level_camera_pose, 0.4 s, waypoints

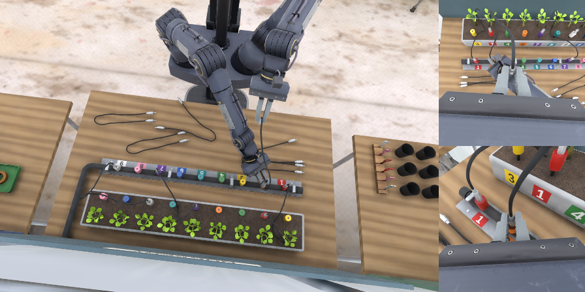R 240 1076 240, 46 61 -64, -81 0 -59, 10. L 167 745 376, -12 79 -60, -98 0 20, 11. Base. Camera 1957, 4 94 35, 100 -5 0
R560769310546561436419500441010 L542686344488579440402500520011 B500500500

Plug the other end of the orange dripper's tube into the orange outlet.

R559769310546562436419500442023 L542686344488579440402500520000
